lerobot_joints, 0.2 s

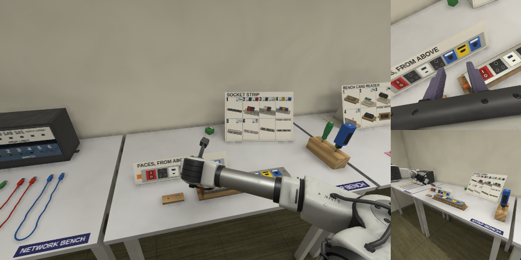R joints 78 98 -95 129 -139 68 84, 764 -145 162, 74 -24 -63, -31 -95 0, 40. Torso joints 682. Base. Camera 258 -19 646, 83 -18 -53, -21 -98 0
{"j1.pos": 78.4, "j2.pos": 98.1, "j3.pos": -95.5, "j4.pos": 129.4, "j5.pos": -138.5, "j6.pos": 67.6, "j7.pos": 83.8, "grip.pos": 36, "t1.pos": 682.0, "forward.pos": 0.0, "left.pos": 0.0, "turn_left.pos": 0.0}

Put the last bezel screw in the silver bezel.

{"j1.pos": 69.6, "j2.pos": 94.7, "j3.pos": -100.1, "j4.pos": 131.5, "j5.pos": -146.1, "j6.pos": 80.4, "j7.pos": 96.1, "grip.pos": 36, "t1.pos": 682.2, "forward.pos": 0.1, "left.pos": -0.1, "turn_left.pos": 0.0}
